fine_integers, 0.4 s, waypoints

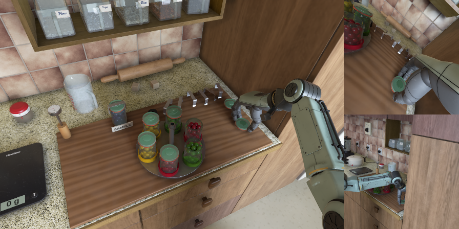R 516 -201 34, 0 0 -100, 100 -4 0, 49, tips 19 21 149, 31 89 150, 9 88 151, -13 48 80. Base. Camera 185 336 654, 58 -38 -73, -51 -86 4
51554,-20144,3402,22654,21692,-17,4864,1905,2058,14896,3093,8873,15042,852,8792,15069,-1321,4814,7953,0,0,0

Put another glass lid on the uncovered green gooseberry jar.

51505,-20124,3193,22669,21707,-32,3277,2021,3348,14660,2991,8363,14899,749,8372,14824,-1321,4814,7553,-11,0,-2
